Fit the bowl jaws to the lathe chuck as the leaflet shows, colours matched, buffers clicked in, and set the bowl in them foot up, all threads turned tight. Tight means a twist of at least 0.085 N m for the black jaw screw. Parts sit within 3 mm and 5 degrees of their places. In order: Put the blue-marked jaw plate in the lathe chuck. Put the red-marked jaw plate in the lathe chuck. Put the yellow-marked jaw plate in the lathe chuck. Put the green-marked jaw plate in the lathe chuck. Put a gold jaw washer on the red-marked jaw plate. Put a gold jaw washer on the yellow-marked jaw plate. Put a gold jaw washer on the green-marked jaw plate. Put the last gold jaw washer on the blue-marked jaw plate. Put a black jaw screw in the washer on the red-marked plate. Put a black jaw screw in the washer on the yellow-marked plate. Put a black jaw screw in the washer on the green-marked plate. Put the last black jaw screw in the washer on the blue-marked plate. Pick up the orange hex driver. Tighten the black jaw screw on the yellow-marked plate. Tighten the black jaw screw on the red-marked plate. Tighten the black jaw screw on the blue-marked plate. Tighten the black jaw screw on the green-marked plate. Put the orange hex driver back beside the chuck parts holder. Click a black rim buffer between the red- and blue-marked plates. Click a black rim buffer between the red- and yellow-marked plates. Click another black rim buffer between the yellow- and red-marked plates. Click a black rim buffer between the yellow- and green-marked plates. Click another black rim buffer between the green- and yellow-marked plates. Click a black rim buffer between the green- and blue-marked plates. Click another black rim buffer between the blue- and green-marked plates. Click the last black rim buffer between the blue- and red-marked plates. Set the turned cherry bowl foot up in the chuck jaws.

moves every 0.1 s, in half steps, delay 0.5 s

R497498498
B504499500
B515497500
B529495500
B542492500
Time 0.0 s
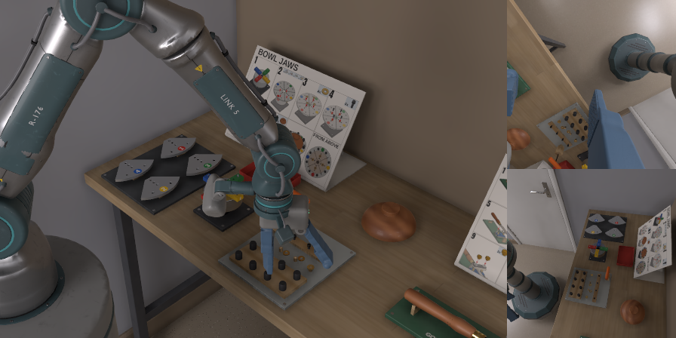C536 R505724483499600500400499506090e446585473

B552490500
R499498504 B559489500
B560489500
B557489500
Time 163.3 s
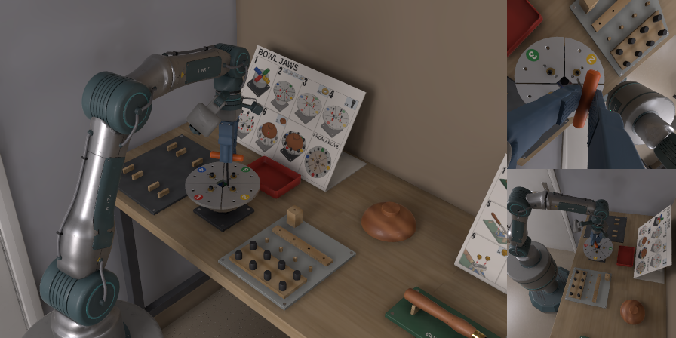C536 R480752608500597476500476403016e428671546

R511500498498500499500
R520502497
R517504497498500499500
R504504498
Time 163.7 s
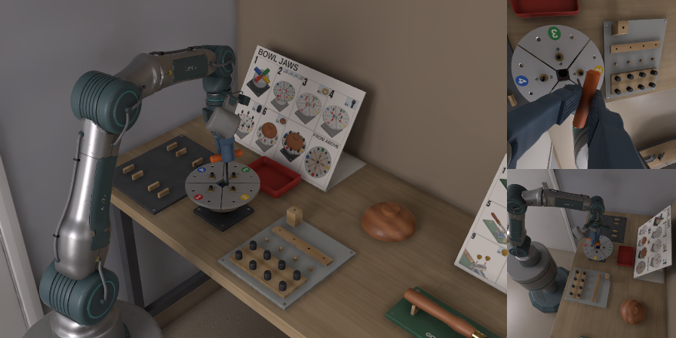C536 R481752608510597478538476411016e425670543

R497506498
R496506499501504498500
R495506496500528500500
R492506497500556500500
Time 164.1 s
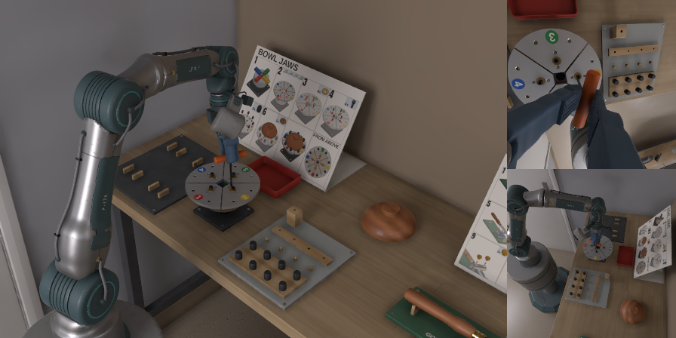C536 R484753608510597477539475411016e426670544

R491506496500584503500
R488506496502604501500
R488506499502614501500
R487506501500616500500
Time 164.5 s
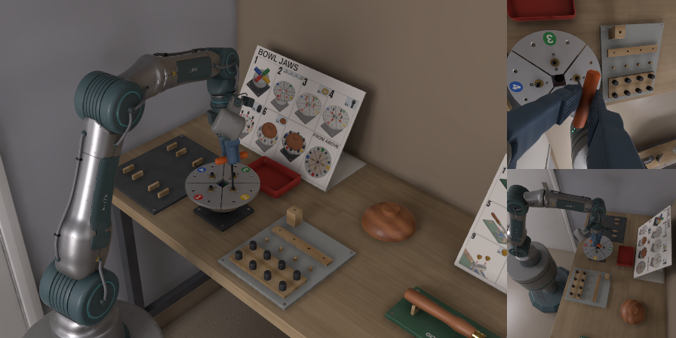C536 R484753608510597477531475408016e427671545

R489506502500614500500
R490506503502614501500
R492506504502614501500
R492506507500616500500
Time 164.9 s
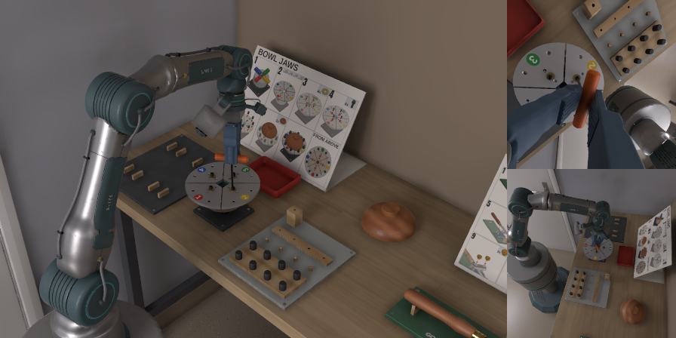C536 R482753608491597477464475410016e432673548

R494506508498616499500
R497506508499614502500
R500506507499614502500
R502506507499616502500
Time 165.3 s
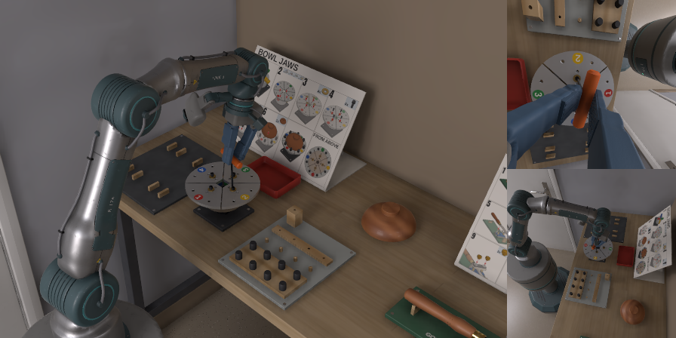C536 R480753610476597492409475466016e434672544

R504506505500616500500
R504498505501614498500
R506498502500612500500
R509498501502612501500
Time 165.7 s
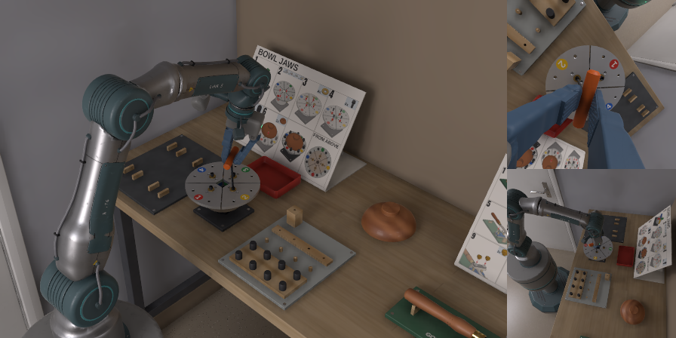C536 R480753612478597512414475545016e431669537

R508498499502612501500
R508498496500610500500
R506498495499608502500
R508498493500606503500
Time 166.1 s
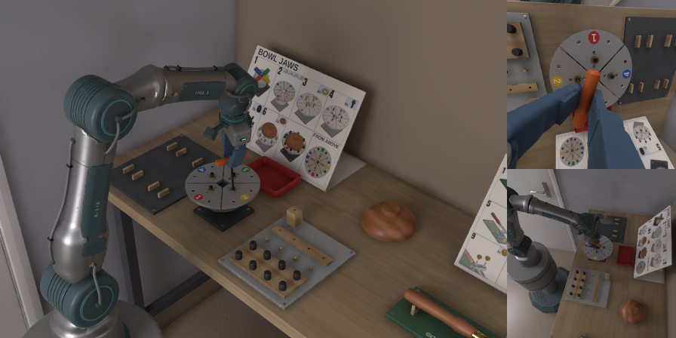C536 R481754613492597523467476591016e425666532

R505498494502594501500
R503498492502578501500
R499498494502550501500
R498498496502522501500
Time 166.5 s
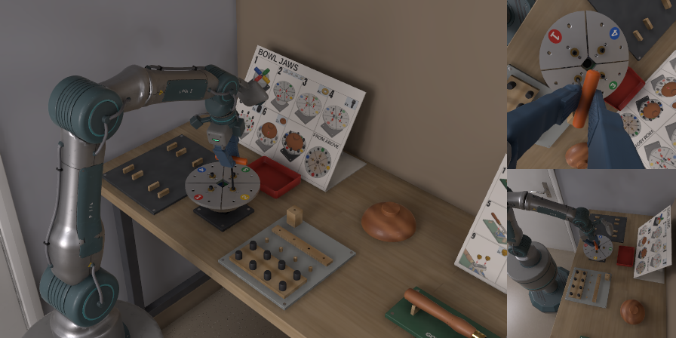C536 R483755613512597522544475586016e419664528

hold
R497498498500504500500
hold
hold
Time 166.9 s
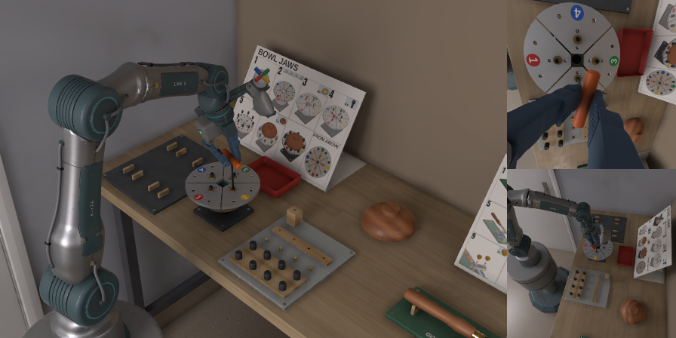C536 R485755612522597511587475542016e419665530

R498498496500526500500
R498498493500546500500
R496498495500536500500
hold
hold
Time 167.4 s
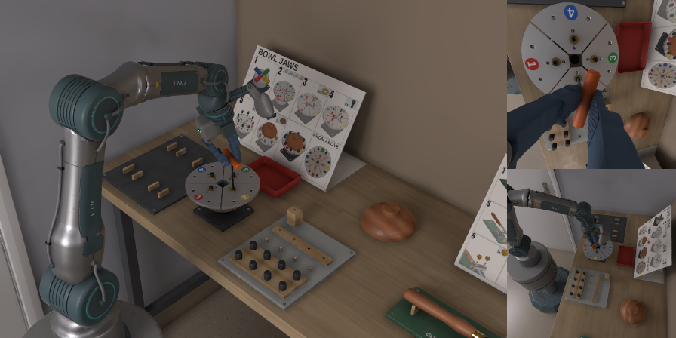C536 R485755612522597510588476541016e419665530

R497498498
R497498498500502500500
R496498499500488500500
R496496499500476500500
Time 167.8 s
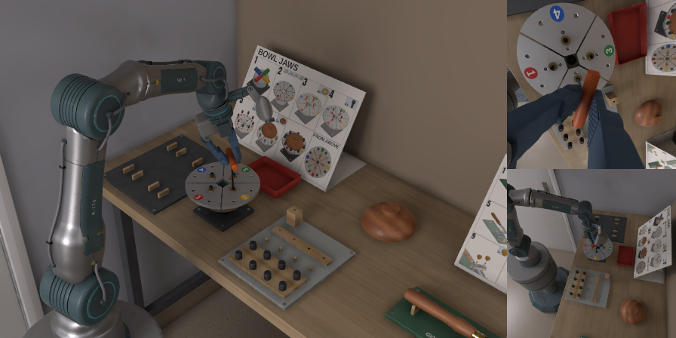C536 R485755612524597505594475522016e419665532

R496488499500478500500
R497480498502488501500
R495478496500480500500
R492484497500460500500
R488488496500440500500
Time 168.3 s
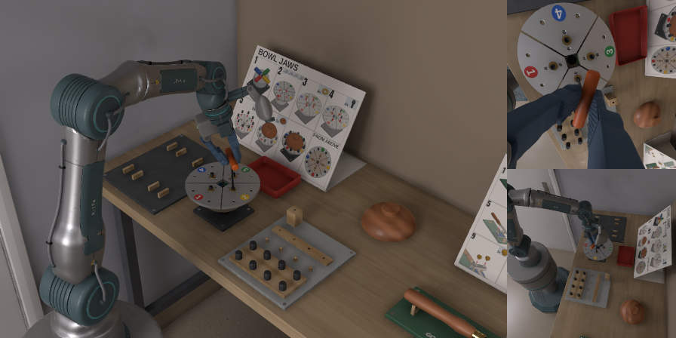C536 R485754612524597507592475530016e419665531

R486490495500424500500
R486490495500416500500
R485494497500412500500
R485494497500410500500
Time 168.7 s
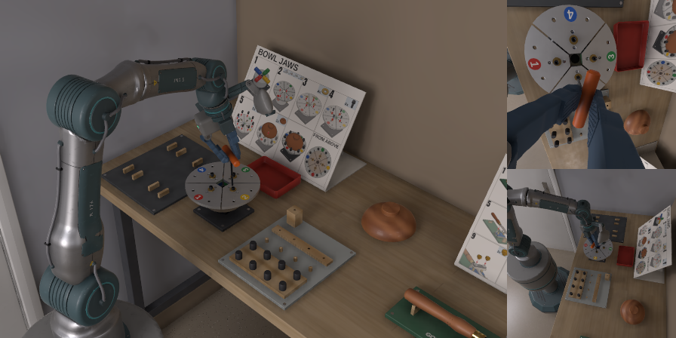C536 R485751612522597511587475542016e418664529

R485494497500410500500
R486494495500410500500
R486496495500410500500
R484498495500412500500
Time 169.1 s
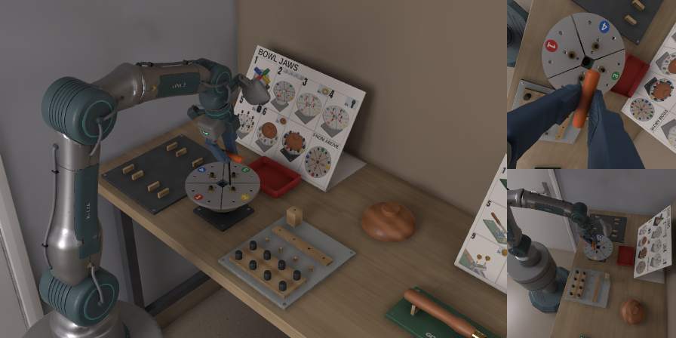C536 R482750611511597521544476586016e417664525

R485496497500412500500
R485498497500410500500
R485498497500410500500
R485498497498410499500
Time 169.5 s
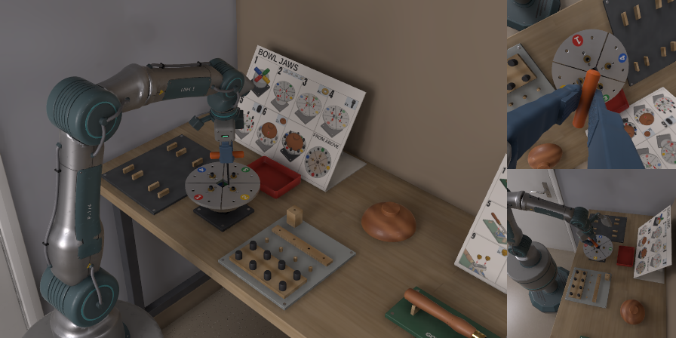C536 R479749611497597524489476596016e419664526

R485496497498412499500
R485498497497412500500
R485498497497410500500
R485498497500410500500
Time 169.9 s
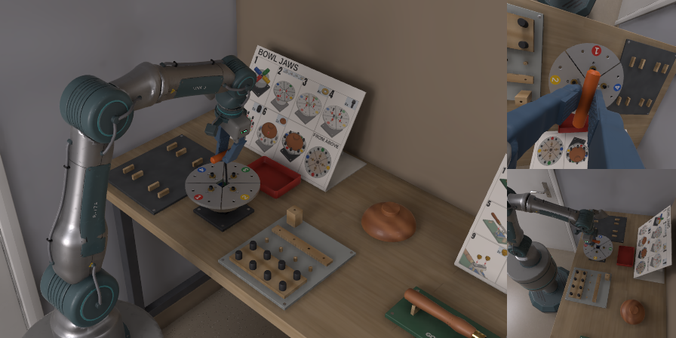C536 R477749611483597518432475569016e424665530

R485498497500412500500
R484498498498412499500
R484498498498412499500
R484498498498410499500
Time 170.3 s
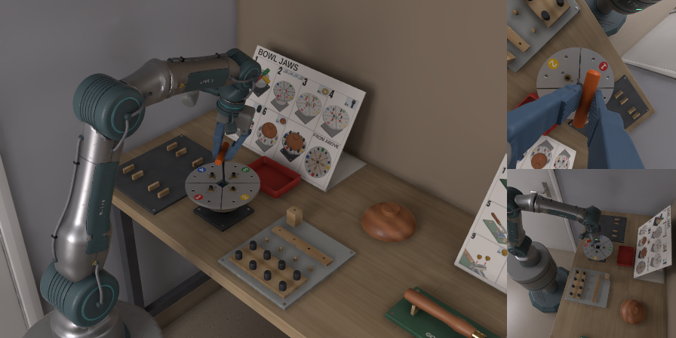C536 R474749610476597501403476505016e429669538

R485498497500410500500
R484500498498412499500
R484500498498414499500
R484498498500416497500
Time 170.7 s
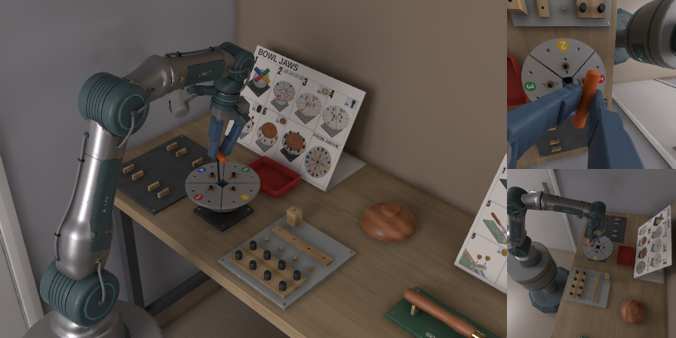C536 R471749610479597488416476451016e429670542

R485498497501424498500
R488502496500442500500
R492502497500460500500
R496500499500480500500
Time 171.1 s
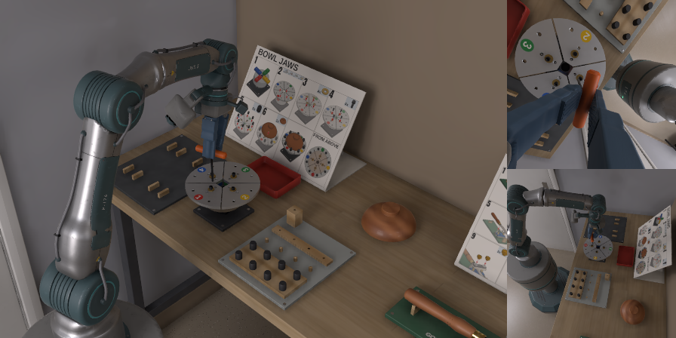C536 R468750610493597476471475407016e425670545

hold
R498498499500500500500
hold
R500498497
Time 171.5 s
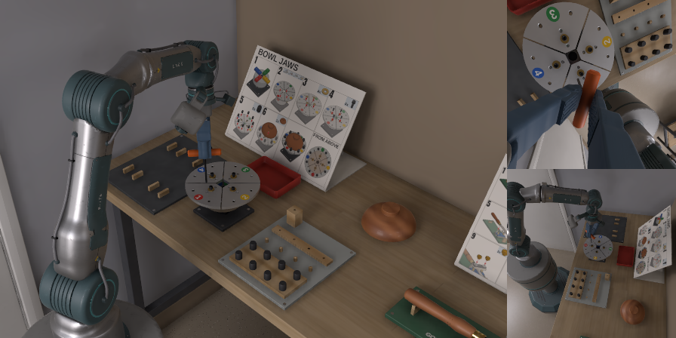C536 R466751610503597476515476404016e421668542

R511500491501498498500
R522502486500498497500
R515504489
R504506495
R498508499
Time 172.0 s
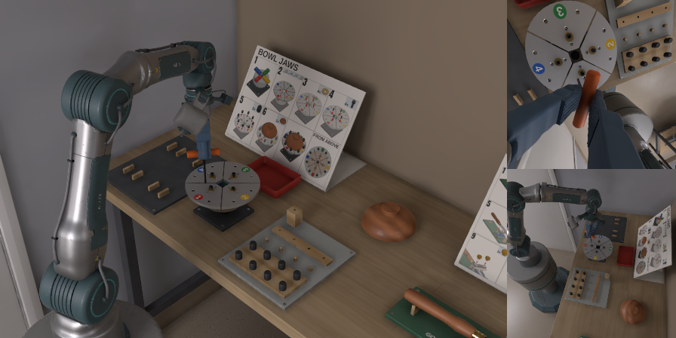C536 R466751610504597476517476405016e421668542

R497506498500504500500
R495504496500528500500
R492500497500556500500
R490498497502584501500
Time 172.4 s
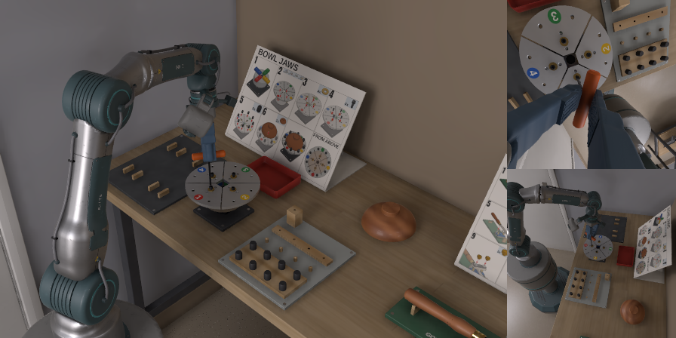C536 R469752608505597476518475405016e422668542

R488498499502602501500
R487498501502610501500
R489498502500610500500
R489498505500610500500
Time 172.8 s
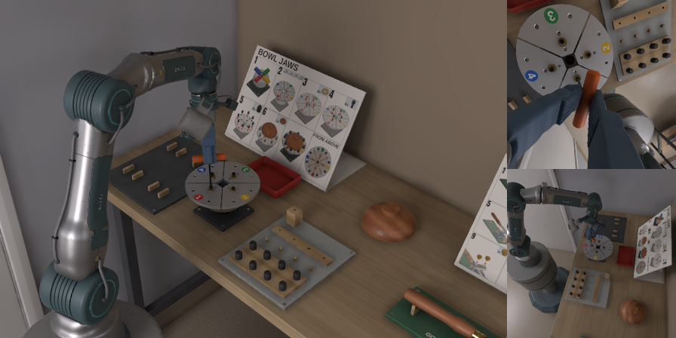C536 R469753608502597475504475403016e423669543

R491498506502612501500
R492498507502612501500
R494498508500612500500
R497498508500612500500
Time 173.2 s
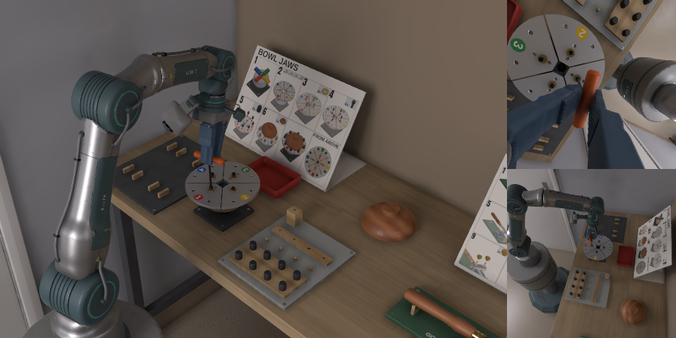C536 R467753609485597481437476426016e426669543

R500498507500610500500
R502498507500610500500
R502498507499612502500
R504498505500612500500
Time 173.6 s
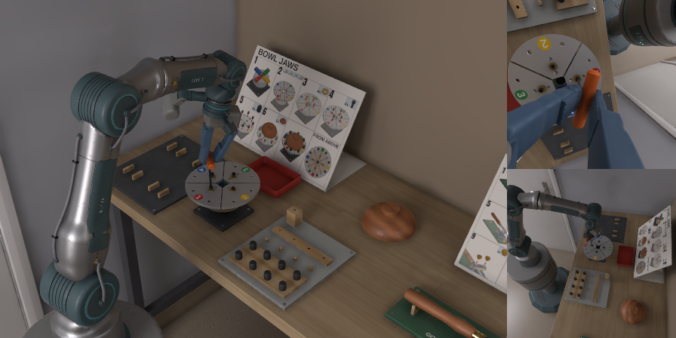C536 R466753610476597497404476486016e426668538

R505496504500612500500
R507496500500610503500
R508496499500610503500
R507496498500610503500
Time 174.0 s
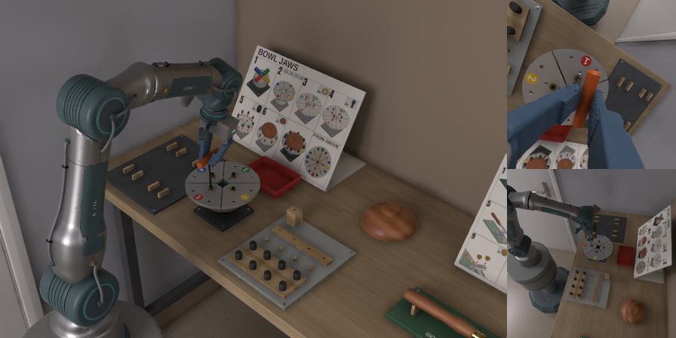C536 R466754613483597517432476569016e419664529

R505496496499608502500
R505496494500606503500
R503496492502606501500
R501498491502608501500
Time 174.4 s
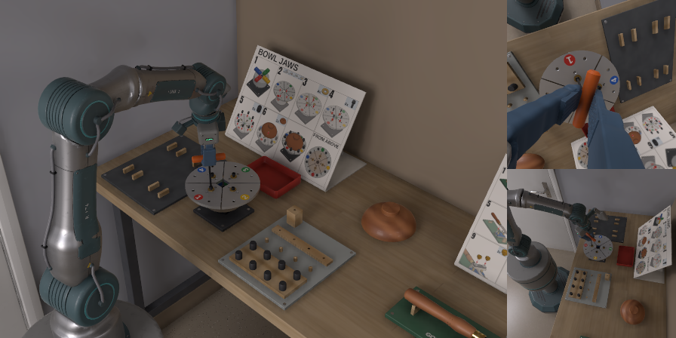C536 R468754614501597524504476597016e414663524

R501498491500608503500
R501498491500596503500
R499496492502576501500
R498492496502532501500
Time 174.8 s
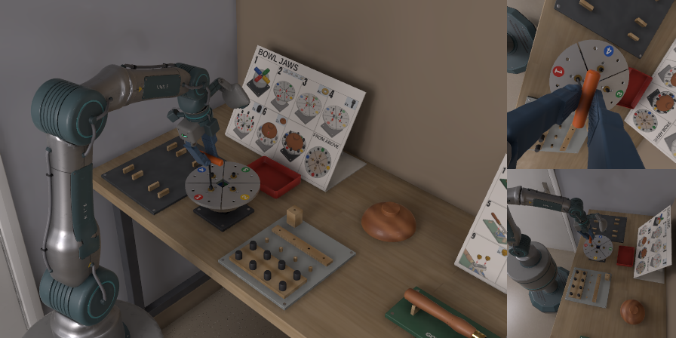C536 R470754613517597517566476571016e413663524

R497486500502486501500
R496484502502454501500
R496490502500438500500
R496496502500418497500
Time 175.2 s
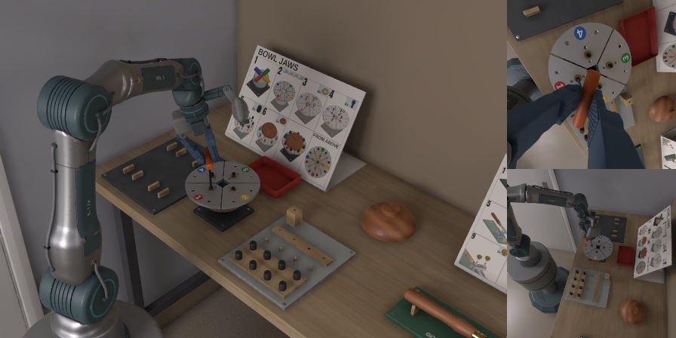C536 R471754611524597499597476498016e415664530

R494496505501402498500
R490494503501394498500
R492496501500394500500
R490498500500394500500
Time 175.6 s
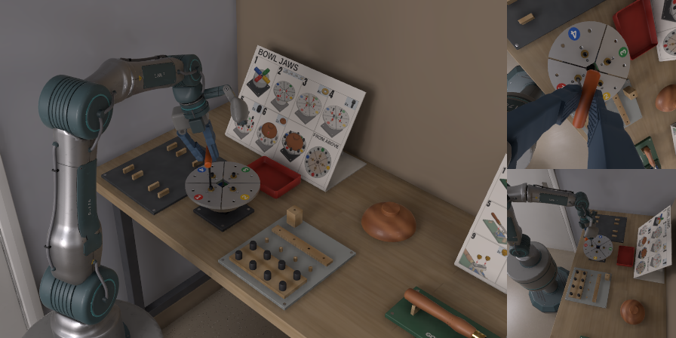C536 R471752612524597502597476505016e414664529

R488498499500392500500
R488498496500388500500
R488496493500386500500
R489496492500384500500
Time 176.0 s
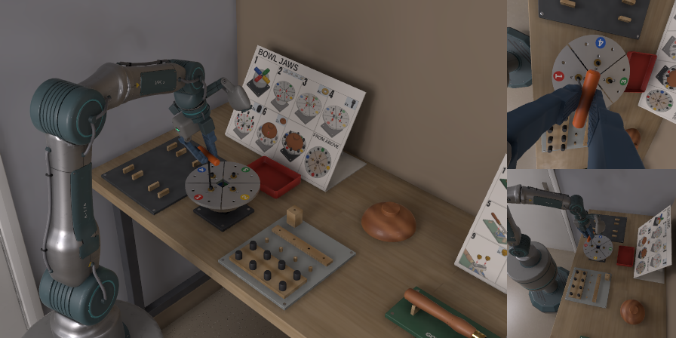C536 R469752613516597518565476572016e412663522

R488498489498384499500
R492498487498384499500
R492498487500384500500
R493498485500384500500
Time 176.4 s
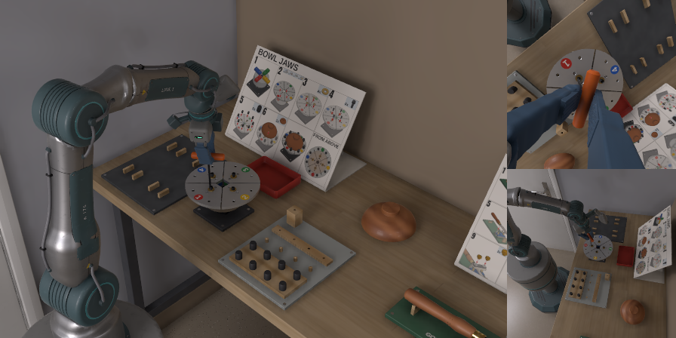C536 R467752613498597524493476597016e415663524

R496498485498384499500
R499498484497384498500
R499498484497384500500
R503496485498384499500
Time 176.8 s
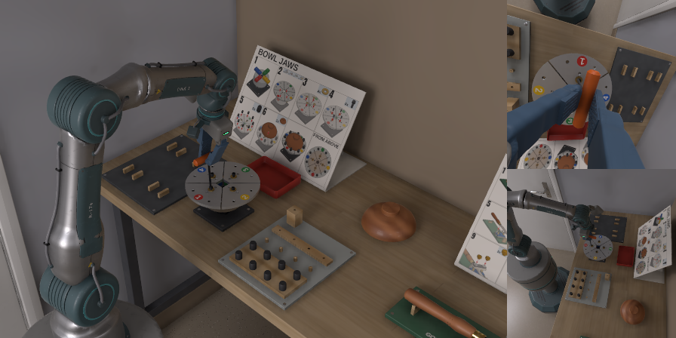C536 R466751611483597516429477566016e419664528

R505496486498384499500
R505496489498384499500
R506498492498384499500
R509498494500384497500
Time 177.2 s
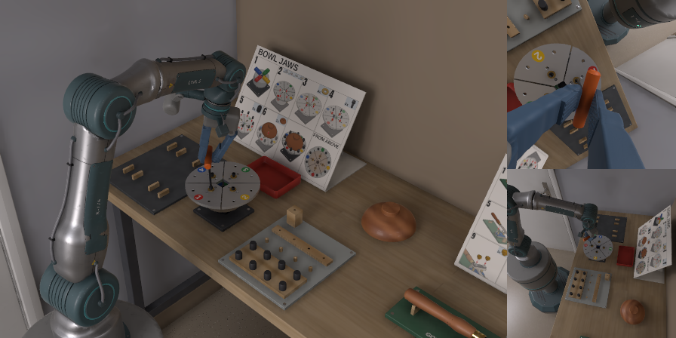C536 R466751608477597495405477479016e425668537

R508496496500384497500
R507496498500394497500
R506496499500412497500
R503496500501438498500
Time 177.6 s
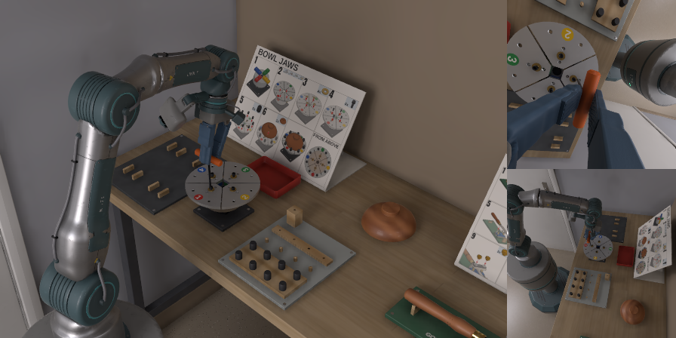C536 R467751606488597479454476414016e424668541

R501496498501470498500
hold
hold
R499498512498502499500
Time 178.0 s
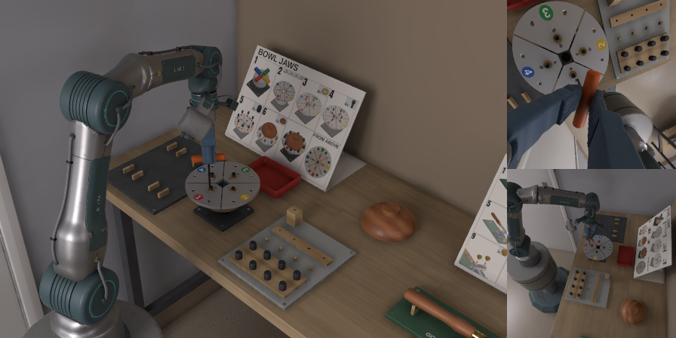C536 R469751605507597477530476408016e420667538

R499500522497502498500
R500504517
R498506503
R498506496
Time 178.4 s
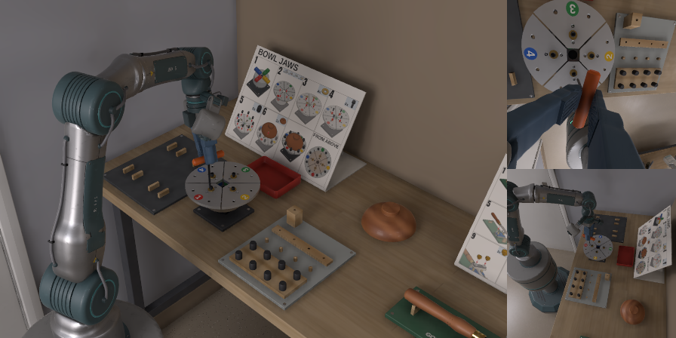C536 R470751606512597480548476416016e419666537

R497506498502504501500
R497504498500528500500
R494502495500556500500
R491498496499582502500
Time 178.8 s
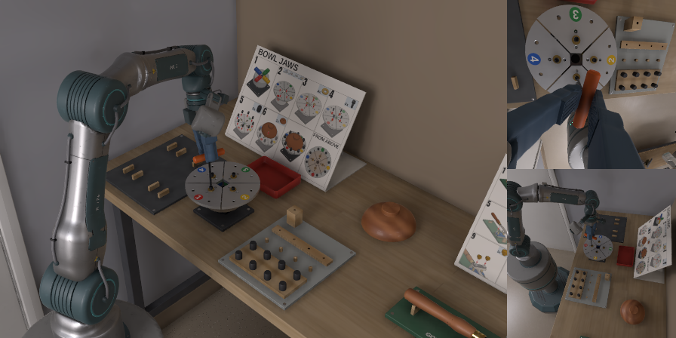C536 R470752609513597478548474416016e420667540

R489498495500600500500
R488498496502608501500
R487498498502610501500
R487498501502610501500
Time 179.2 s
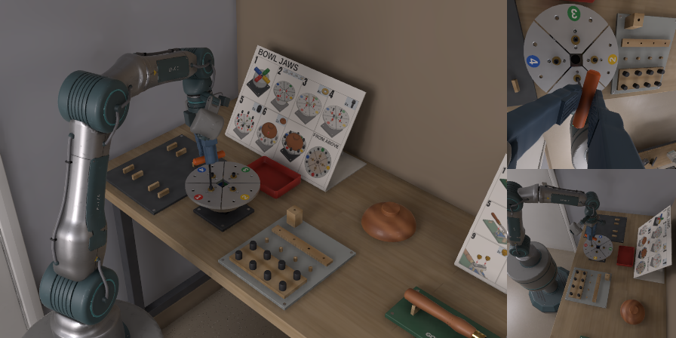C536 R470754609510597477535475410016e421668542

R488498503500608500500
R489498505500608500500
R491498506502610501500
R494498508502610501500
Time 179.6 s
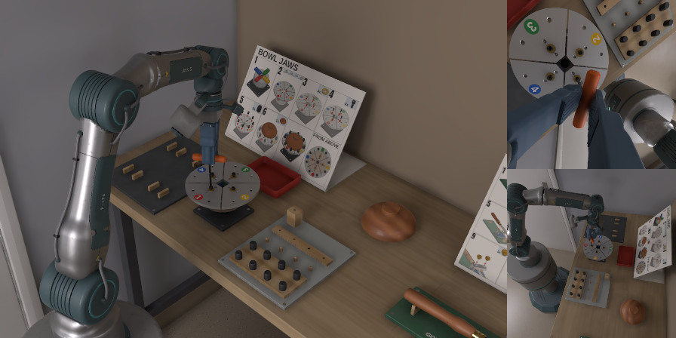C536 R468754608491597477466475410016e426670544

R496498509500610500500
R497498510500610500500
R500498507500610500500
R502498507502610501500
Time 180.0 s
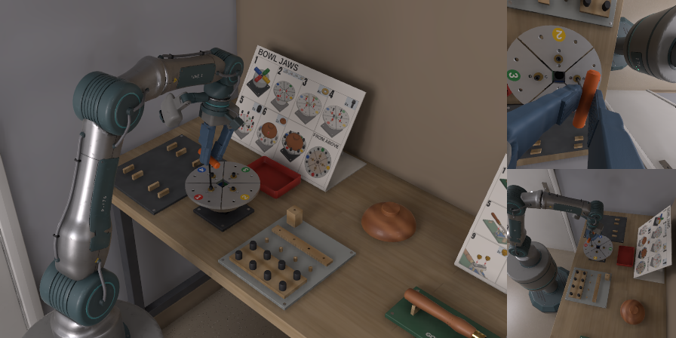C536 R466754609478597488415475454016e427669541

R504498505502610501500
R505498506500610500500
R506496505499610502500
R507496500499608502500
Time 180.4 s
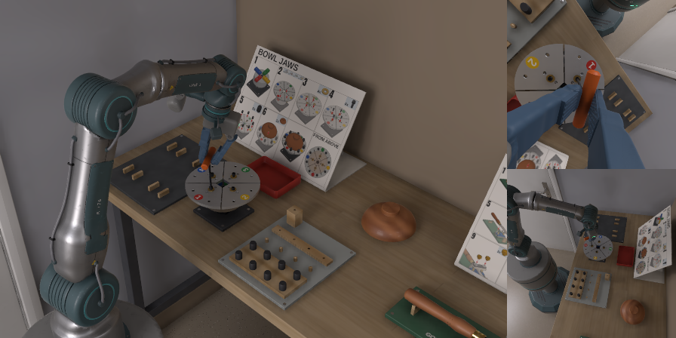C536 R466754612478597510412476540016e422666532

R507496498502608501500
R507496498502608501500
R506496495500606503500
R506496495500606503500
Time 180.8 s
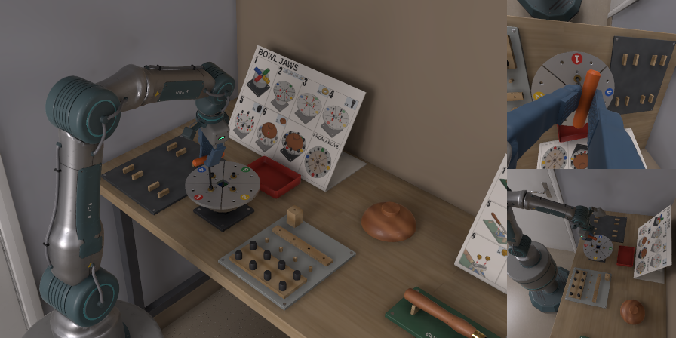C536 R467754613490597523460475588016e417664527

R505496494500606503500
R503496490500606503500
R501498488502606501500
R500498490502596501500
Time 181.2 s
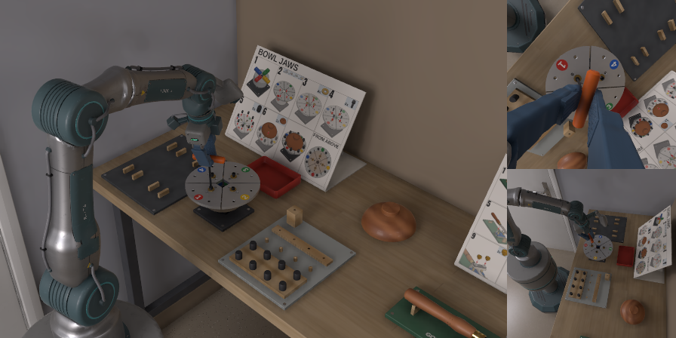C536 R469754614512597522544475586016e413663523

R499496492500576503500
R498492496500532503500
R497486500502486501500
R496484502502454501500
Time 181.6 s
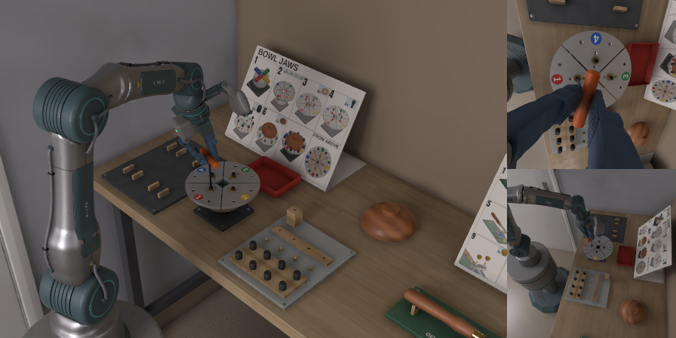C536 R471754612524597507592475530016e414664527

R496490502502438501500
R496496502501420498500
R492498504501402498500
R490496503501394498500
